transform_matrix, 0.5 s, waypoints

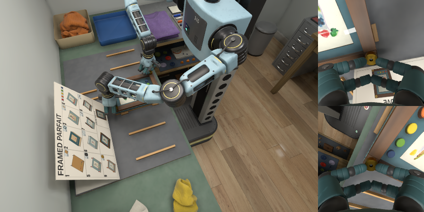R 319 -107 834, 4 -8 -100, 87 50 0, 14, tips 19 -15 107, 19 16 107, -19 7 103, -19 -7 103. L 583 88 834, 9 -3 -100, 26 97 0, 15, tips 19 16 107, 19 -15 107, -19 -6 103, -19 6 103. Base. Camera 510 643 1636, -18 -51 -84, -94 34 -1
right matrix: -0.498 0.866 0.045 0.319 0.862 0.500 -0.083 -0.107 -0.095 -0.003 -0.996 0.834; gripper: 0.014; thumb: 0.019 -0.015 0.107; index: 0.019 0.016 0.107; middle: -0.019 0.007 0.103; ring: -0.019 -0.007 0.103
left matrix: -0.961 0.262 0.090 0.583 0.260 0.965 -0.026 0.088 -0.094 -0.001 -0.996 0.834; gripper: 0.015; thumb: 0.019 0.016 0.107; index: 0.019 -0.015 0.107; middle: -0.019 -0.006 0.103; ring: -0.019 0.006 0.103
base: 0.000 0.000 0.000

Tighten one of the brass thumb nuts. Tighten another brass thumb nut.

right matrix: 0.682 0.728 -0.072 0.295 0.725 -0.685 -0.068 -0.104 -0.099 -0.006 -0.995 0.832; gripper: 0.000; thumb: 0.019 -0.012 0.107; index: 0.019 0.010 0.105; middle: -0.019 0.011 0.107; ring: -0.019 -0.011 0.107
left matrix: 0.018 1.000 0.001 0.563 0.995 -0.018 -0.097 0.074 -0.097 0.003 -0.995 0.832; gripper: 0.000; thumb: 0.019 0.012 0.107; index: 0.019 -0.011 0.106; middle: -0.019 -0.011 0.106; ring: -0.019 0.011 0.106
